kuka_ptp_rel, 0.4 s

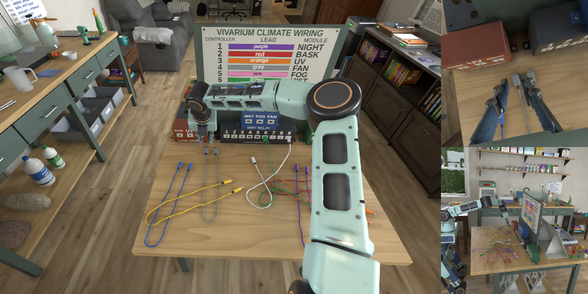R joints 17 68 71 88 -87 63 68, 645 227 83, 37 2 -93, 6 -100 0, 28. Torso joints 379. Base. Camera 2 139 669, 72 3 -70, 4 -100 0

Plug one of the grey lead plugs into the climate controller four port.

PTP_REL {A1 -0.37, A2 2.39, A3 -1.43, A4 0.52, A5 -2.94, A6 -1.40, A7 1.82}
SET_torso({t1 -1.3})
